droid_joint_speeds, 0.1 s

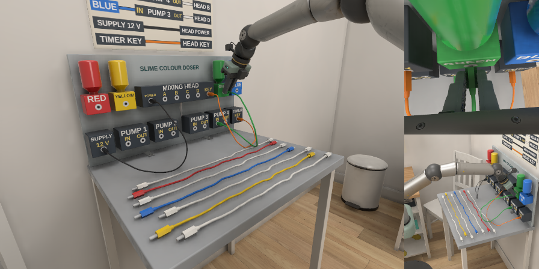R joints 34 50 34 55 -22 49 -8, 783 -215 209, 53 0 -85, 0 -100 0, 13. Torso joints 433. Camera 127 422 287, 77 -58 -28, -61 -79 -4

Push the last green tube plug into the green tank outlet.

[-0.04, 0.05, -0.01, -0.09, -0.01, 0.04, 0.00, 1.00, 0.000]
